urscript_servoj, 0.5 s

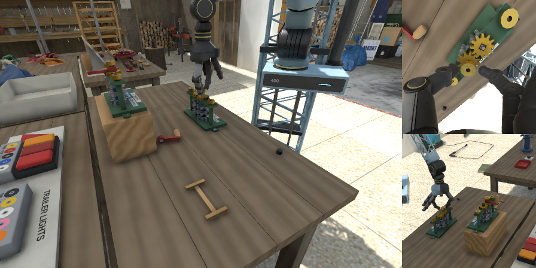R joints 8 15 -39 129 16 40 125, 404 -326 162, 1 0 -100, -100 7 -1, 37, tips 0 -32 176, 30 123 159, 0 29 178, -30 125 157. Torso joints 450. Base. Camera 1179 -36 436, -79 -31 -52, -36 93 -2
servoj([0.1452, 0.2699, -0.6881, 2.2433, 0.2719, 0.7032, 2.1826])
rq_move(193)
set_thumb([0.000, -0.032, 0.176])
set_index([0.030, 0.123, 0.159])
set_middle([0.000, 0.029, 0.178])
set_ring([-0.030, 0.125, 0.157])
set_torso([0.450])
set_base([0.000, 0.000, 0.0000])

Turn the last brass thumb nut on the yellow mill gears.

servoj([0.1524, 0.2670, -0.6794, 2.2424, 0.2654, 0.7045, 2.1451])
rq_move(212)
set_thumb([0.000, -0.025, 0.176])
set_index([0.030, 0.125, 0.156])
set_middle([0.000, 0.022, 0.178])
set_ring([-0.030, 0.124, 0.157])
set_base([0.000, 0.000, 0.0001])
